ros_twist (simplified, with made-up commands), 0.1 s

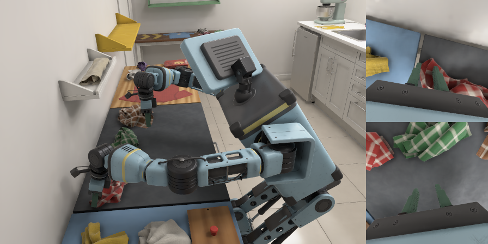R 542 -198 956, 0 -1 -100, 0 -100 1, 42. L 744 173 825, 28 0 -96, 0 -100 0, 30. Base. Camera 436 1058 1600, -4 -88 -46, -100 7 -4

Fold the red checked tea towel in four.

right_twist: {linear: {x: 0.000, y: 0.000, z: 0.000}, angular: {x: 0.00, y: 0.00, z: 0.00}}
right_gripper: {position: 0.042}
left_twist: {linear: {x: 0.000, y: 0.008, z: -0.002}, angular: {x: 0.00, y: 0.00, z: 0.00}}
left_gripper: {position: 0.020}
cmd_vel: {linear: {x: 0.000, y: 0.000}, angular: {z: 0.00}}
